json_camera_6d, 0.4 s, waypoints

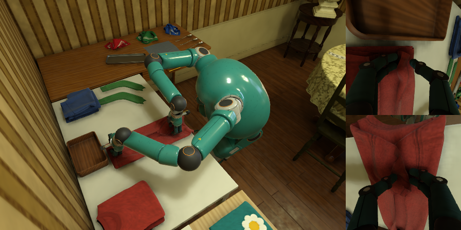R -1 73 1231, -12 53 84, 51 76 -41, 25, tips 0 -22 146, 12 21 147, -12 20 147. L -307 161 1151, -42 31 85, -40 -91 13, 26, tips 0 22 145, 12 -20 146, -12 -21 146. Base. Camera 958, -1 -71 -71
{"right": {"position": [-0.001, 0.073, 1.231], "rotation": [0.853, -0.379, 0.359, 0.508, 0.759, -0.407], "gripper": 0.025, "thumb": [0.000, -0.022, 0.146], "index": [0.012, 0.021, 0.147], "middle": [-0.012, 0.020, 0.147]}, "left": {"position": [-0.307, 0.161, 1.151], "rotation": [-0.814, 0.283, -0.507, -0.399, -0.907, 0.133], "gripper": 0.026, "thumb": [0.000, 0.022, 0.145], "index": [0.012, -0.020, 0.146], "middle": [-0.012, -0.021, 0.146]}, "base": [0.000, 0.000, 0.000]}

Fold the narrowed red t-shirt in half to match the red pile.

{"right": {"position": [0.002, 0.074, 1.231], "rotation": [0.852, -0.382, 0.359, 0.521, 0.689, -0.503], "gripper": 0.028, "thumb": [0.000, -0.023, 0.146], "index": [0.012, 0.022, 0.147], "middle": [-0.012, 0.022, 0.146]}, "left": {"position": [-0.306, 0.165, 1.150], "rotation": [-0.822, 0.274, -0.500, -0.455, -0.843, 0.285], "gripper": 0.028, "thumb": [0.000, 0.024, 0.145], "index": [0.012, -0.023, 0.147], "middle": [-0.012, -0.023, 0.147]}, "base": [0.000, 0.000, 0.000]}
